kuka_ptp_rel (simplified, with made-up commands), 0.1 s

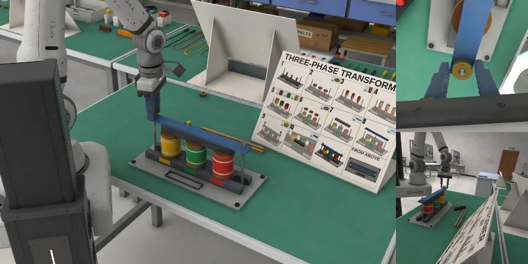R joints 59 6 141 0 33 57, 223 -269 955, 0 0 -100, -90 44 0, 35. Torso joints 505. Base. Camera -971 -178 1620, 84 -16 -52, -18 -98 0

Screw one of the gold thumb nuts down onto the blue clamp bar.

PTP_REL {A1 0.01, A2 -0.01, A3 0.01, A4 0.03, A5 -0.04, A6 -1.07}
GRIP(16.9)
